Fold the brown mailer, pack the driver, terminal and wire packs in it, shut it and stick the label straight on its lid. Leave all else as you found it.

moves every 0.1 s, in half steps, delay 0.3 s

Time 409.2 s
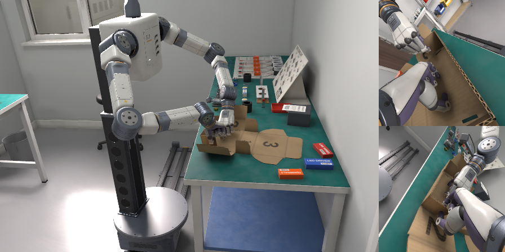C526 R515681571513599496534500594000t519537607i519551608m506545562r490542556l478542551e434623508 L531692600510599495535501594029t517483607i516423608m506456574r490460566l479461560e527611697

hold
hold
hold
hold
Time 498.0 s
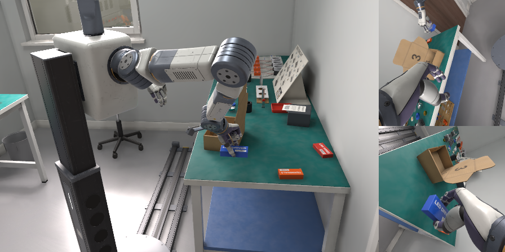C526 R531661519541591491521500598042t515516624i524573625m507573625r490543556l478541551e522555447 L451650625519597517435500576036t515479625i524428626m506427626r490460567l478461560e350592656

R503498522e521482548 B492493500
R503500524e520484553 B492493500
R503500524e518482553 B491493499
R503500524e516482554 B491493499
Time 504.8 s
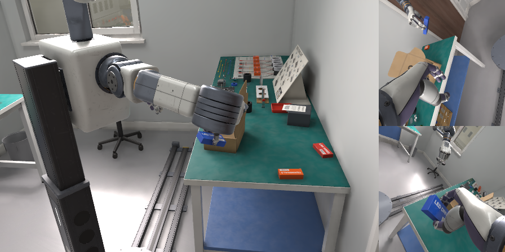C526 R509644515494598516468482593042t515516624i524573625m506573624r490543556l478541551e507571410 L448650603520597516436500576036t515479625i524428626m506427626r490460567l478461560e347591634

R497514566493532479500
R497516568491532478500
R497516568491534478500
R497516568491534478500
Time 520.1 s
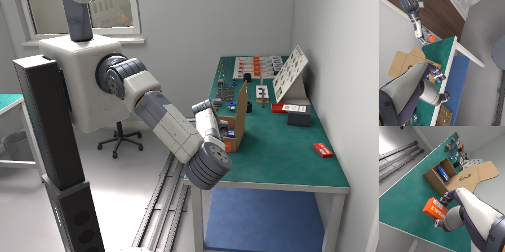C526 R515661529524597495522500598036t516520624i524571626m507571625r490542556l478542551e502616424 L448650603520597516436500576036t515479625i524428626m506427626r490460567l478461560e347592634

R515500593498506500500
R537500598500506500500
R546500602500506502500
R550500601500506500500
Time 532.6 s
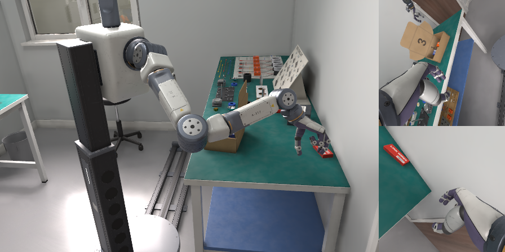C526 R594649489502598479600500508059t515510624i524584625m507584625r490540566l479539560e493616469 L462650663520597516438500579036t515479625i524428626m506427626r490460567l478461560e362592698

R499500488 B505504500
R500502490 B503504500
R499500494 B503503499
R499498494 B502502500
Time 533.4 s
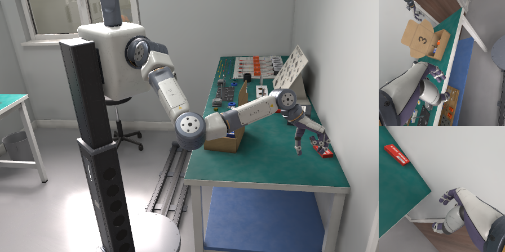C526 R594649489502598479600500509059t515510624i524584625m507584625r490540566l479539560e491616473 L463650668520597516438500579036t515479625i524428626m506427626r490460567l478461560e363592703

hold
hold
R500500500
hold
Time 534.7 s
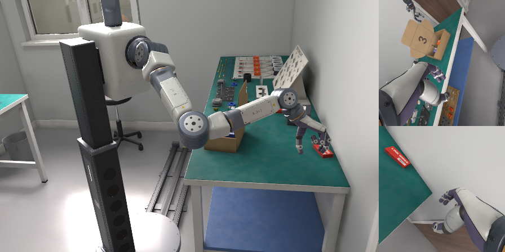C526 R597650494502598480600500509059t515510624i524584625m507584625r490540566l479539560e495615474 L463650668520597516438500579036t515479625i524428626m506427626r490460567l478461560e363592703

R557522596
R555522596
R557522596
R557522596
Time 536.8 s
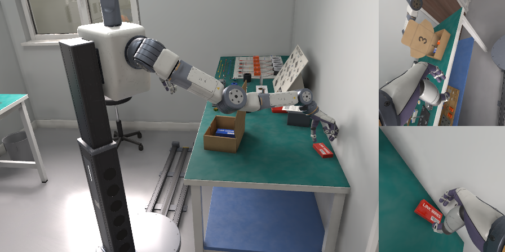C526 R633675554504598479600498509058t515510624i524584625m506581625r490540566l479539560e531616534 L463650668520597516438500579036t515479625i524428626m506427626r490460567l478461560e363592703

R509548488500504508500m500508499
R511552487
R509548488m499509499
R509540488
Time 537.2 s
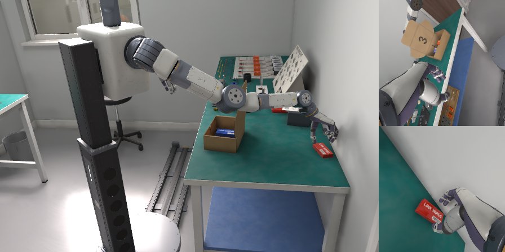C526 R633677554504598479600498509058t515510624i524584625m506582625r490540566l479539560e531616535 L463650668521597516438500579036t515479625i524428626m506427626r490460567l478461560e363592703

R507532486m498511500e533426564
R505522487500502510500m498513499e524446542
R503512485m498515499e515464521
Rm498516499
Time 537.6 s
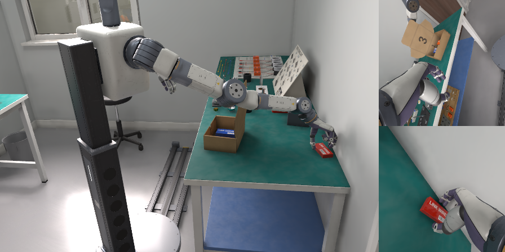C526 R633685554505598479600497509057t515510624i524584625m507580625r490540566l479539560e533612542 L462650668521597516438501579036t515479625i524428626m506427626r490460567l478461560e363592703

Rm498517499
Rm498518498
Rt500506500i500495500m499501500
Rm500496500
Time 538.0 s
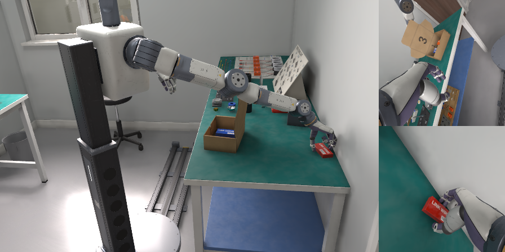C526 R634687555505598479599497510056t515510624i524584625m506579625r490540566l479539560e536605549 L462650668521597515438501579036t515479625i524428626m506427626r490460567l478461560e363592703

Ri500495500m500495500
Rt500505500i500495500m500495500
Rt500499500i500495500m499501500
Ri500495500
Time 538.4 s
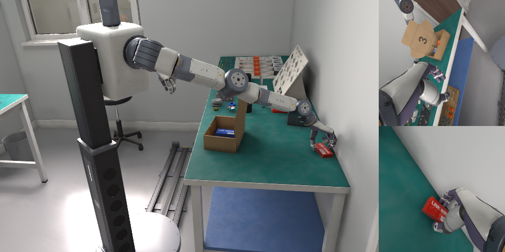C526 R634687555506598479599496510049t515514624i524580625m507575626r490540566l479539560e536605549 L462650668521597516438501579036t515479625i524428626m506427626r490460567l478461560e363592703

Ri500495500
Ri500495500
Ri500495500
Ri500494500
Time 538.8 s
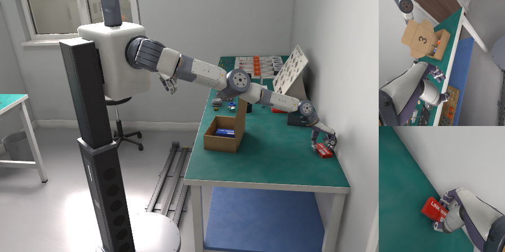C526 R634687554502598479600500509045t515513624i524575625m507571626r490540566l479539560e536605549 L463650668520597516438500579036t515479625i524428626m506427626r490460567l478461560e363592703

Rt500505500i500498500m500498500
Rt501513499i499496499m500495499r500500498l500501498
Rt501519498i499494498m500492498r500500497l501500497
Rt501517498
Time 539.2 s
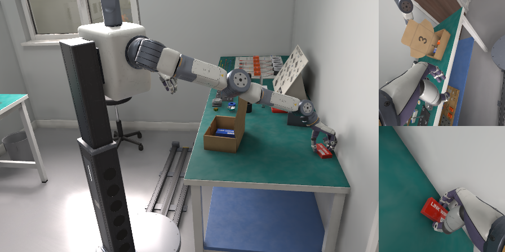C526 R634687553501598479600501509044t515512624i524570626m507571625r490540566l479539560e536604548 L463650668520597516438500579036t515479625i524428626m506427626r490460567l478461560e363592703

Rt501512498m499494498r500500497l501500497
Rr500500497
Rl500500497
Ri499494499r500500497l500500498
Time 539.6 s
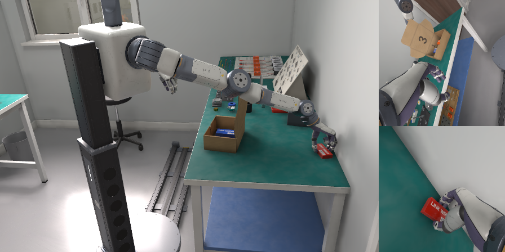C526 R634687553500598479600501508040t515515625i524570625m507570625r490540564l479539557e536604548 L463650668520597516438500579036t515479625i524428626m506427626r490460567l478461560e363592703

hold
R502496500r500501497l500501498e498510490
R502486500e490536467
R502466502e480550447
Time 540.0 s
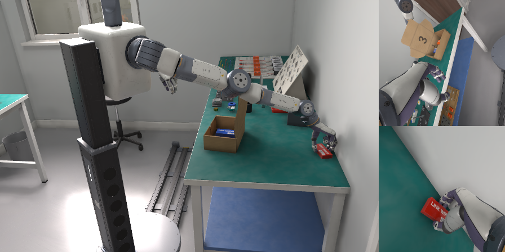C526 R634687553500598479600501508040t515515624i524570625m506570625r490540560l479539554e536604548 L463650668520597516438500579036t515479625i524428626m506427626r490460567l478461560e363592703

R502442498t500513498r500501498l500501499e481544443
R502422500t500515498i499493498l500501499e488526449
R502412500t500517498i499492498m500494498
R502422502t501518497r499501499l500501499
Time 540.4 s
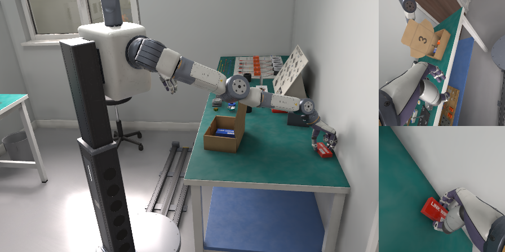C526 R634685553500598479600502508040t515515624i524570625m506570625r490541558l479540552e534610542 L464650668520597516438500579036t515479625i524428626m506427626r490460567l478461560e363592703

R504440501m500493497r499502499
R504468499
hold
R502496500
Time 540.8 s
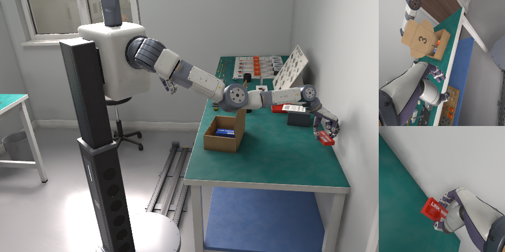C526 R634669553500598479600501508040t515515624i523570625m506570625r490542556l478541551e532614534 L463650668520597516438500579036t515479625i524428626m506427626r490460567l478461560e363592703

hold
hold
R491498496
R477498489
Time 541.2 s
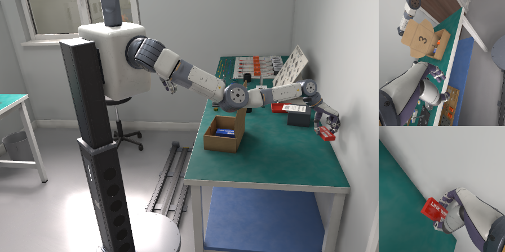C526 R634665553500598479600502508039t515515624i523570625m506569625r490543556l478542551e532613533 L463650668520597516438500579036t515479625i524428626m506427626r490460567l478461560e363592703

R453498476t500515498i499494498m500494498
R433496466t500512499i500495499m500495499
R410494457t500513499i500494499
R399492452t500515498i499493499m500494498
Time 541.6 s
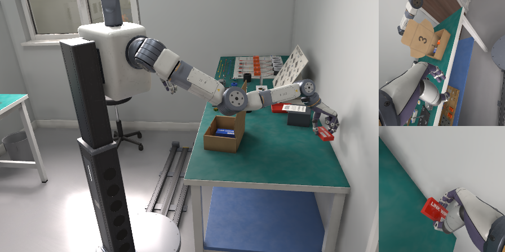C526 R631665551500598479600501508040t515515624i524570625m506570625r490543556l478542551e531616530 L464650668520597516438500579036t515479625i524428626m506427626r490460567l478461560e363592703

R392492449t501516497i499492498m500492497
R392492449t501517497
R392492451
R392492449
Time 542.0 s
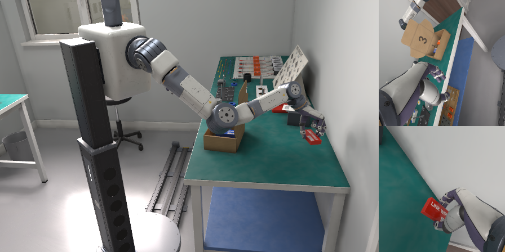C526 R613664543501598479600501508040t514515624i524570625m507570625r490543556l478542551e519624511 L463650668520597516438500579036t515479625i524428626m506427626r490460567l478461560e363592703

R392494449
R391494447
R392494449
R392494449
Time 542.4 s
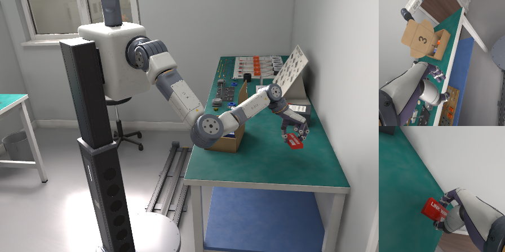C526 R591662533501598479600501508040t514515624i524570625m507570625r490543556l478542551e504626492 L463650668520597516438500579036t515479625i524428626m506427626r490460567l478461560e363592703

R390492449500502502500
R392494449
R403494453
R419496459
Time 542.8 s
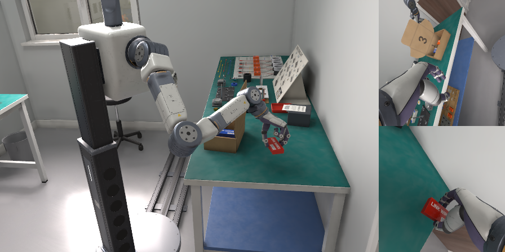C526 R570660523501598479600501508040t514515624i524570625m507570625r490543556l478542551e486625478 L463650668520597516438500579036t515479625i524428626m506427626r490460567l478461560e363592703

R442496470t502517497
R461500482
R482500492t502515498i499493499m499494499
Rt502512499i499495499m499495499
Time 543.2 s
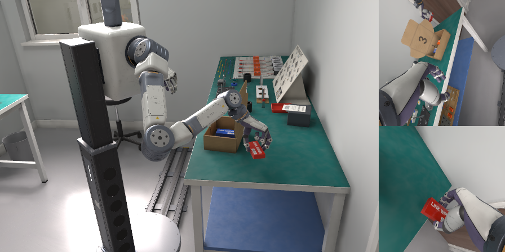C526 R551659515501598479600501508040t514515624i524570625m507570625r490543556l478542551e464624472 L463650668520597516438500579036t515479625i524428626m506427626r490460567l478461560e363592703

hold
Ri499494499
hold
hold
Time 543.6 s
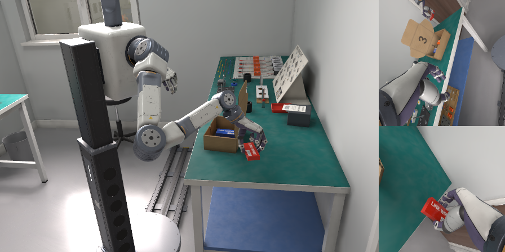C526 R547659513500598479600501508040t515515624i524571625m506571625r490543556l478542551e458623471 L463650668520597516438500579036t515479625i524428626m506427626r490460567l478461560e363592703

hold
R498500500
hold
hold
Rt500512498
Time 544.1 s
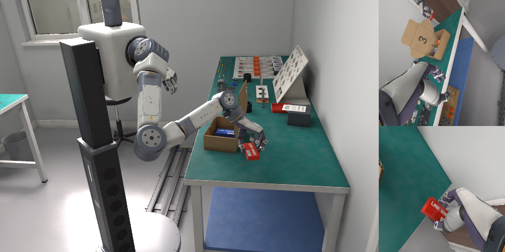C526 R548659513500598479600502508040t516515625i523571625m506571625r490543556l478542551e458623471 L463650668520597516438500579036t515479625i524428626m506427626r490460567l478461560e363592703

hold
hold
R500500502
B500501499
R501500504500498500500 B500501498
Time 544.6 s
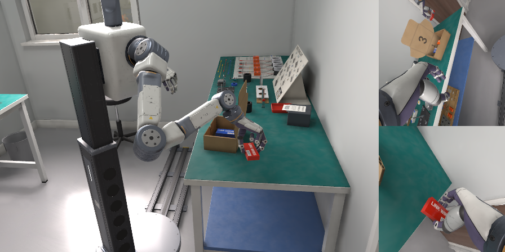C526 R547659513500598479600502508040t515516624i523571625m506571625r490543556l478542551e458623471 L463650668520597516438500579036t515479625i524428626m506427626r490460567l478461560e363592703

R501498504 L498500500 B501501497
R503500505500498500500 B501501496
R506500507500498500500 B502501495
R506500507 B502501493
R506500509500496500500 B502502492
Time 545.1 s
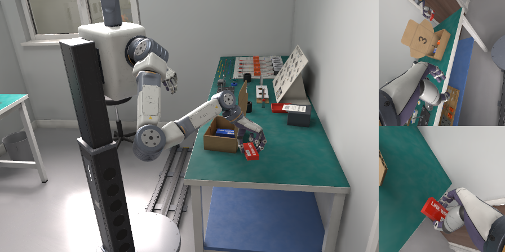C526 R547659513500598479600502508040t515516624i523571625m506571625r490543556l478542551e458623471 L464650668520597516439500579036t515479625i524428626m506427626r490460567l478461560e364592704

R505500511t499511498 B502502491
R505498513500496500500e516494496 B502503491
R507500513500496500500 B503503490
R507500513500494500500 B504503489
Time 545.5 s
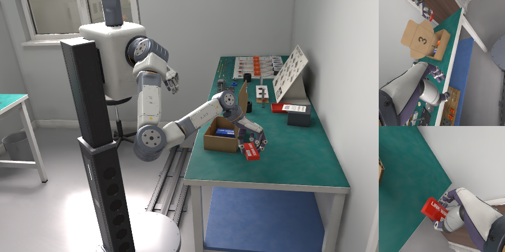C526 R547659513500598479600502508040t515516624i523571625m506571625r490543556l478542551e458624471 L466650668520597515440500580036t515479625i524428626m506427626r490460567l478461560e366592705

R510500516500494500500 B503503487
R510500516500494500500 B503504486
R508500517500494500500 B504504485
R510500518500494500500 B505504485
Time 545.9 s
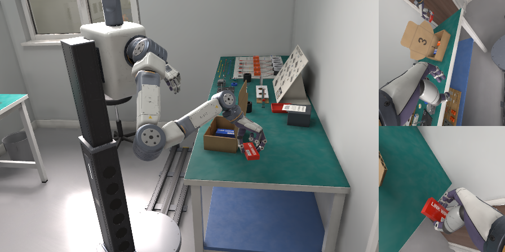C526 R547659513500598479600501508040t514515624i523570625m506571625r490543556l478542551e458623471 L469650668521597515442500582036t515479625i524428626m506427626r490460567l478461560e371591708

R513500522500494500500 B504504484
R515500521500494500500t502512499 B504505483
R513500520500492500500 B505505482
R511498522500492500500 B505505481
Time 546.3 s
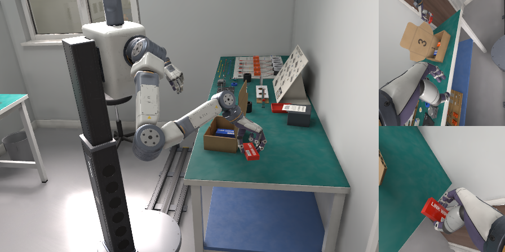C526 R547659513500598479600501508040t514515624i523570625m506571625r490543556l478542551e458623471 L473650668522597514446500584036t515479625i524428626m506427626r490460567l478461560e377591712

R514500524500492500500 B505506480
R516500525502492500500 B505506480
R516500525500492500500 B505506480
R518500525500490500500 B505507479
